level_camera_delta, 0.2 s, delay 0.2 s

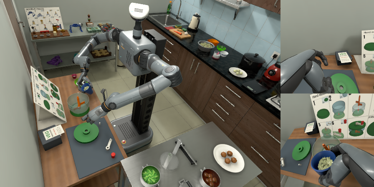R -304 929 1048, 63 60 -49, -78 50 -38, 53, tips 16 11 123, 27 81 124, 6 79 124, -14 42 56. L -210 865 712, -38 88 30, 62 0 78, 21, tips 17 -20 107, 26 -72 109, 6 -44 75, -13 -40 66. Base. Camera 1892, 8 66 75, 99 -12 0

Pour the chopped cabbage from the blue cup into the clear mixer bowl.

R500499500500500500485t503516498i499491499m500491498r500501500 L500500500t500499501i500500500m500500500r500500500 B500500500
